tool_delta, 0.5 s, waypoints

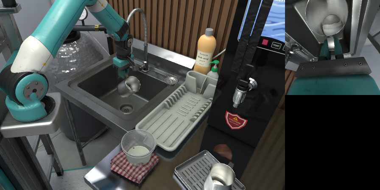R -97 609 928, -7 100 5, -68 -1 -73, 14. Camera 1554, 0 63 78, 100 0 0

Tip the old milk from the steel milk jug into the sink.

R411494590501456501486
